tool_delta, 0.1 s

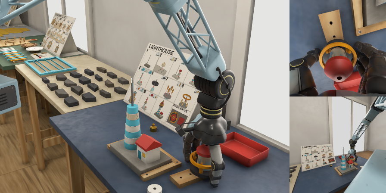R 183 549 814, -1 100 4, -25 -4 97, 105, tips 0 -65 176, 30 61 178, 0 63 178, -30 61 178. Camera 576, 0 37 93, 100 0 0

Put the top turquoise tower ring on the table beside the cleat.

R500500495500500500497t500501500i500501500m500498500r500501500
